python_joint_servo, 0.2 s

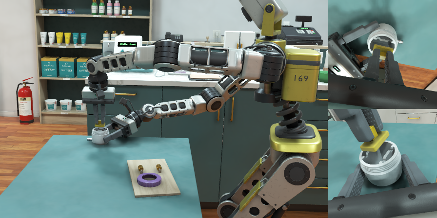R joints 42 -9 -45 49 -121 18 -37, 613 161 24, 61 73 -31, 76 -65 0, 64. L joints 96 17 -117 44 -59 71 125, 617 169 91, 5 -17 -98, 97 26 0, 11. Torso joints 357. Base. Camera 55 1449 493, 24 -94 -25, -97 -25 3
right.servo_j([0.736, -0.151, -0.778, 0.861, -2.117, 0.321, -0.654])
right.gripper.move(0.064)
left.servo_j([1.675, 0.305, -2.037, 0.762, -1.036, 1.246, 2.180])
left.gripper.move(0.011)
torso.move(0.357)
base.move(0.000, 0.000, 0.000)

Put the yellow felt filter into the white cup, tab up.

right.gripper.move(0.054)
left.servo_j([1.673, 0.303, -2.036, 0.760, -1.035, 1.246, 2.179])
left.gripper.move(0.000)
